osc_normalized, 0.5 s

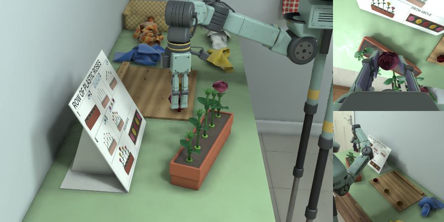R 641 443 220, -1 -1 -100, 27 -96 1, 46. Base. Camera 603 1711 806, 5 -89 -44, -100 -7 3

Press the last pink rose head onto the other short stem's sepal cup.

[-0.108, 0.589, -0.027, 0.006, 0.004, 0.075, 0.38, 0.000, 0.000, 0.000]
